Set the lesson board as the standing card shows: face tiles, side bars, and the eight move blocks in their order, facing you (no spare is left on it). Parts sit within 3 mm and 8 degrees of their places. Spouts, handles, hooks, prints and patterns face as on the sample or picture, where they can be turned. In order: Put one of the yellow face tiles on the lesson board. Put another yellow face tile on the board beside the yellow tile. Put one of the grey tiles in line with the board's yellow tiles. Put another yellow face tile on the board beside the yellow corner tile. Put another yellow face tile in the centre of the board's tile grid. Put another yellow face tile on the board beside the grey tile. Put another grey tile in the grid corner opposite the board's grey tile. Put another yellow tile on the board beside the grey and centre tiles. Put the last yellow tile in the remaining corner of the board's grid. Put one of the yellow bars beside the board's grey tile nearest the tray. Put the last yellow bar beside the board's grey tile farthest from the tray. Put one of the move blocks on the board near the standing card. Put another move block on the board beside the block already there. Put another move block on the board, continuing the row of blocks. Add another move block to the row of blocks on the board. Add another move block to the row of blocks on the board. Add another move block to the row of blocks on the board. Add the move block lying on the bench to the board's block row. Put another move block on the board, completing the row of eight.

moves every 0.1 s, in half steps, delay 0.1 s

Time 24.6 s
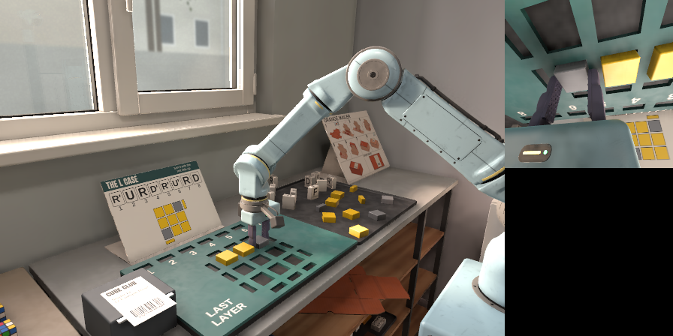C516 R502608447500600500432500426037e560503426

R500500500500500500505
hold
hold
hold
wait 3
R500488500
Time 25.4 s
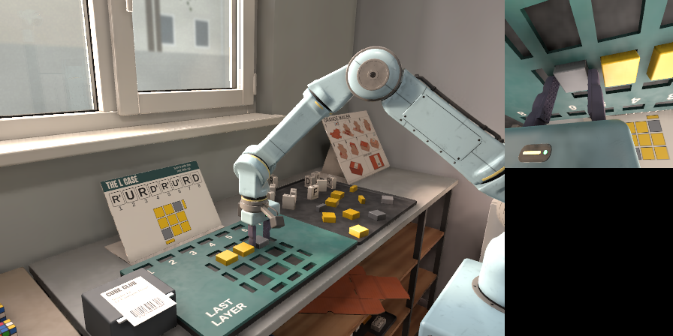C516 R502608447500600500432500426042e560503426

R500472500
R511454515
R526446534500498500500
R548460565500496500500
R565484590500496500500
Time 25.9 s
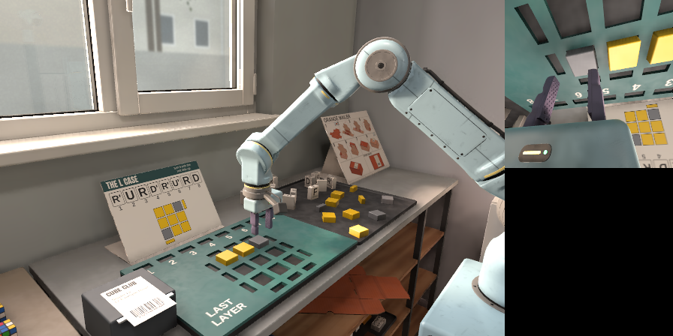C516 R505598452500600500433500426042e567496429

R572498602500496500500
R576498602500496500506
R577498600500496500500
R576500602500494500500
R574500602500494500500
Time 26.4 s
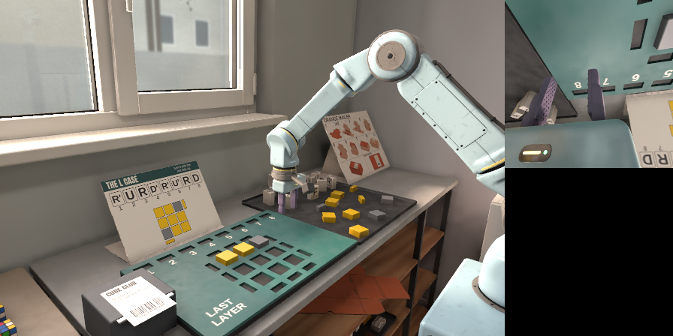C516 R526597480500600500436500423048e578494444

R576500604500496500500
R575500600500496500500
R575500600502496498500
R576500604502496498500
R574500602500496500500
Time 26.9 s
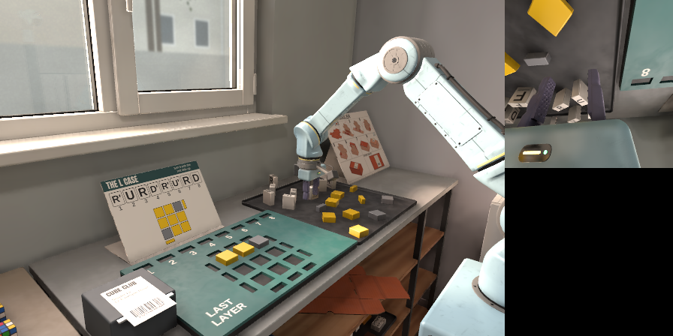C516 R546597508500600500440500420048e589497460

R576500602500496500500
R575500600500496500500
R576500602500494500500
R573504598
R560520581502496500500
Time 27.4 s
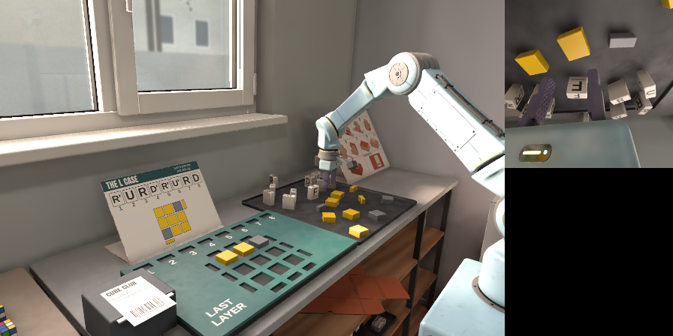C516 R565597534500600499443500418048e599504472

R545534563
R522536531
R506528508
R500516500
R500506500500500500500
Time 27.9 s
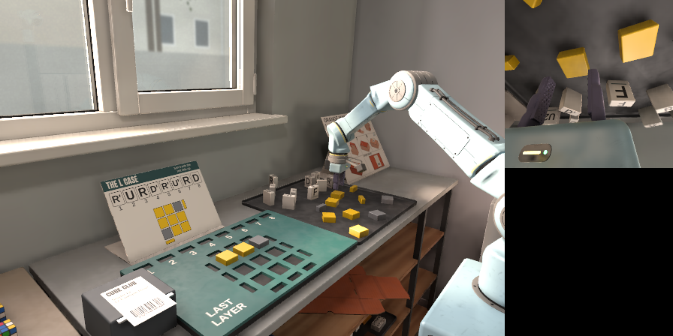C516 R574604548500600500445500417048e603514482

R500500500
hold
R500502500
R500510500
R498520500
R498524498
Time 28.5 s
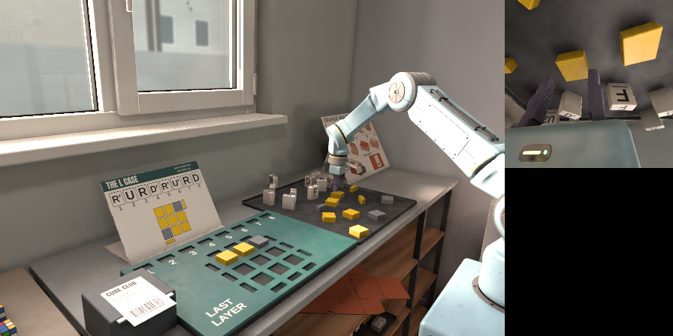C516 R574606548500600500445500417048e603514482

R500522498
R502516502
R504510504
hold
hold
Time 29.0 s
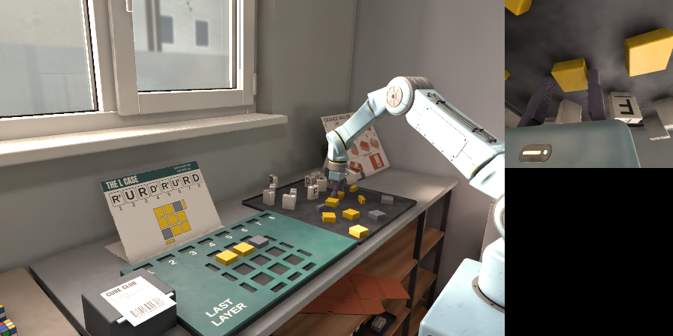C516 R575611548500600500445500417048e603517484

R500498500500500500460
R500500500500500500460
R500500500500500500460
R500500500500500500462
hold
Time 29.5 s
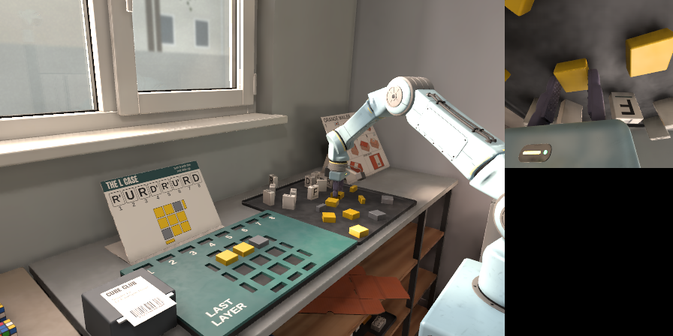C516 R575611548500600500445500417037e603517484

hold
hold
hold
R500488500
R498472498
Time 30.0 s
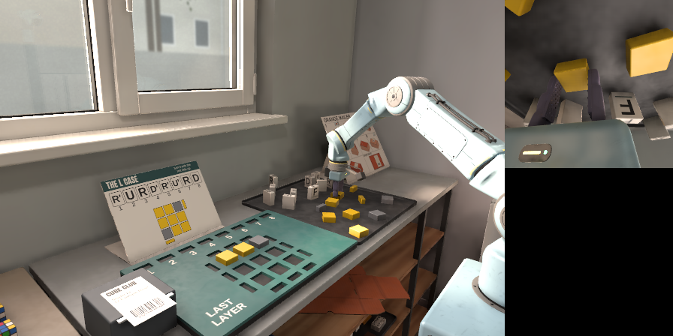C516 R575610548500600500445500417037e603516483

R487452481
R474444459
R454448429500502500500
R441466409498504500500
R434480396498504500500
